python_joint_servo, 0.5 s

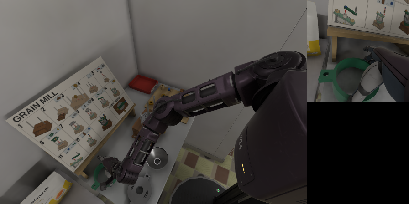R joints 56 1 -108 60 12 -67 149, 559 51 43, 36 29 -89, 73 -68 7, 81, tips 6 -18 99, 22 116 86, 2 92 106, -12 90 102, -18 32 45. Torso joints 802. Base. Camera 262 182 742, 22 -63 -74, -96 -29 -4
arm.servo_j([0.975, 0.016, -1.884, 1.042, 0.206, -1.166, 2.595])
arm.gripper.move(0.081)
arm.move_thumb(0.006, -0.018, 0.099)
arm.move_index(0.022, 0.116, 0.086)
arm.move_middle(0.002, 0.092, 0.106)
arm.move_ring(-0.012, 0.090, 0.102)
arm.move_little(-0.018, 0.032, 0.045)
torso.move(0.802)
base.move(0.000, 0.000, 0.000)

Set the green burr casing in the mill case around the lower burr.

arm.servo_j([1.132, 0.217, -1.897, 1.586, 0.273, -1.405, 2.573])
arm.move_thumb(0.003, -0.002, 0.104)
arm.move_middle(0.003, 0.073, 0.108)
arm.move_ring(-0.010, 0.080, 0.105)
